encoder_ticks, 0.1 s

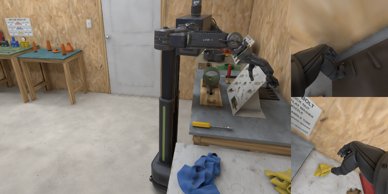R joints 68 101 -67 120 73 -43 28, 461 -437 1251, 21 0 -98, 98 1 21, 45, tips 12 11 105, 18 67 105, 3 68 105, -11 68 102, -23 70 92. L joints 47 42 -75 61 29 -42 72, 598 366 904, 0 -1 -100, -89 -45 0, 12, tips 15 -22 91, 14 -57 91, 5 -37 62, -8 -33 56, -18 -33 50. Torso joints 926. Base. Camera 409 -1439 1595, -41 80 -43, 90 44 -3
2821,3203,1281,3409,2882,1558,2365,45,12,11,105,18,67,105,3,68,105,-11,68,102,-23,70,92,2585,2530,1197,2746,2376,1567,2866,12,15,-22,91,14,-57,91,5,-37,62,-8,-33,56,-18,-33,50,926,0,0,2048

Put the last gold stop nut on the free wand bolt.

2821,3203,1281,3409,2882,1559,2366,44,12,11,105,18,67,105,3,68,105,-11,68,102,-23,70,92,2582,2527,1198,2742,2371,1566,2874,11,14,-23,90,14,-57,91,5,-37,62,-8,-33,56,-18,-33,51,926,0,0,2048
